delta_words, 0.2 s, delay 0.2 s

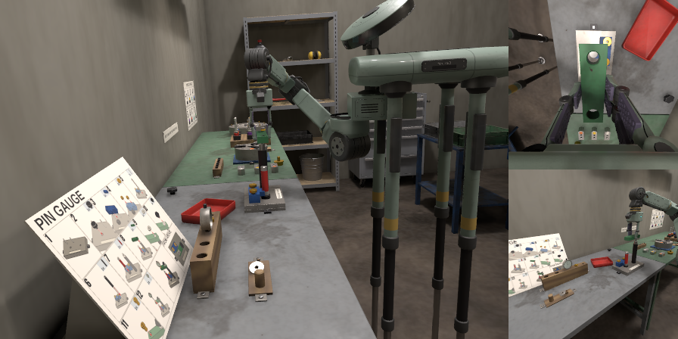R 11 206 1302, 0 100 -1, -100 0 -4, 36. Base. Camera 446, -2 25 97, 100 7 0

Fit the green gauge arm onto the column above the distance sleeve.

R right 1 down 15 away 1 close 11
